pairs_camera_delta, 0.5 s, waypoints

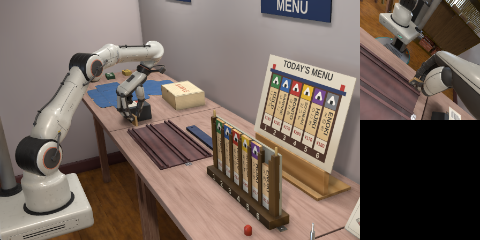R -206 -19 1892, 8 93 37, -87 24 -43, 5, tips 21 53 176, 33 79 178, 8 79 177, -14 57 89, -30 57 80. Base. Camera 732, -8 -93 -36

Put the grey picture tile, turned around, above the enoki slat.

position x=+49 y=-13 z=-93 rotation rx=-1.2 ry=-19.3 rz=-7.8 grip=-5 thumb thumb_x=+1 thumb_y=+15 thumb_z=-5 index index_x=-1 index_y=-8 index_z=-3 middle middle_x=+0 middle_y=-6 middle_z=-3 ring ring_x=+0 ring_y=+2 ring_z=-8 little little_x=+0 little_y=+2 little_z=-6 | base forward=+0 left=+0 turn_left=+0.0
